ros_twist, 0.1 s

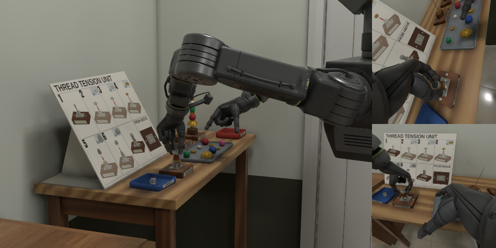R 487 -22 110, -2 63 -78, 100 4 0, 61, tips 13 -11 103, 13 89 104, 5 37 63, -9 33 56, -18 33 50. L 544 133 68, -19 8 -98, -88 42 21, 23, tips 13 -21 104, 20 -57 105, 5 -57 104, -8 -34 50, -18 -34 46. Base. Camera -281 1354 409, 54 -83 -18, -84 -54 0

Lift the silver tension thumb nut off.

right_twist: {linear: {x: -0.001, y: 0.003, z: 0.000}, angular: {x: 0.00, y: 0.00, z: 0.00}}
right_gripper: {position: 0.061}
right_thumb: {thumb_x: 0.000, thumb_y: 0.000, thumb_z: 0.000}
right_index: {index_x: 0.000, index_y: 0.000, index_z: 0.000}
right_middle: {middle_x: 0.000, middle_y: 0.000, middle_z: 0.000}
right_ring: {ring_x: 0.000, ring_y: 0.000, ring_z: 0.000}
right_little: {little_x: 0.000, little_y: 0.000, little_z: 0.000}
left_twist: {linear: {x: -0.002, y: 0.008, z: 0.004}, angular: {x: -0.41, y: -0.34, z: -1.62}}
left_gripper: {position: 0.024}
left_thumb: {thumb_x: 0.000, thumb_y: 0.000, thumb_z: 0.000}
left_index: {index_x: 0.000, index_y: 0.000, index_z: 0.000}
left_middle: {middle_x: 0.000, middle_y: 0.000, middle_z: 0.000}
left_ring: {ring_x: 0.000, ring_y: 0.000, ring_z: 0.000}
left_little: {little_x: 0.000, little_y: 0.000, little_z: 0.000}
cmd_vel: {linear: {x: 0.000, y: 0.000}, angular: {z: 0.00}}
